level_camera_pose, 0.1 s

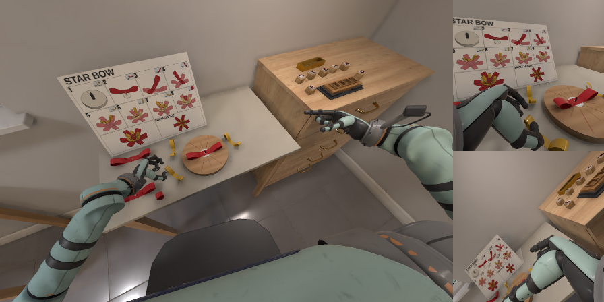R 245 289 287, -100 7 0, 3 34 94, 61, tips 13 -11 103, 13 89 104, 5 37 63. L -203 491 236, 64 71 30, 42 0 -91, 18, tips 14 -18 90, 14 -60 91, 5 -37 62. Base. Camera 553, 2 84 54, 100 -3 0
R561572322400507500503534594061t500500500i500500500m500500500 L449623309564571530542500409018t500500500i500500500m500500500 B500500500

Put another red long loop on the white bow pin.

R561572322400507500503534594060m500499500 L438623301564571530542500409019i500499500m500500499
